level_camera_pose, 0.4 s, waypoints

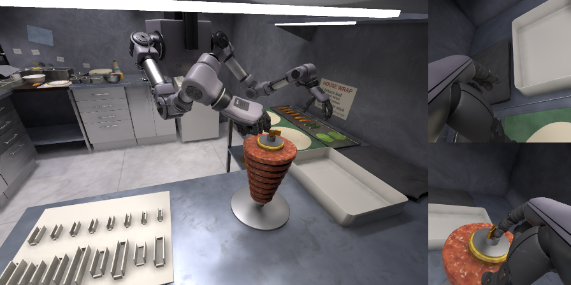R 125 270 540, 32 91 26, 92 -23 -32, 33, tips 15 15 124, 24 82 126, 5 44 74, -11 40 66, -27 38 60. L 525 383 969, 0 100 0, -63 0 78, 96, tips 15 12 123, 26 -105 124, 5 -106 125, -16 -106 122, -40 -102 103. Base. Camera 590, 0 50 87, 100 -1 0
R531567385532591526592477468033t500500500i500500500m500500500r500500500l500500500 L631596492500600500437500578096t500500500i500500500m500500500r500500500l500500500 B500500500

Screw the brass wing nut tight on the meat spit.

R539568389531591527592477469030i499494499
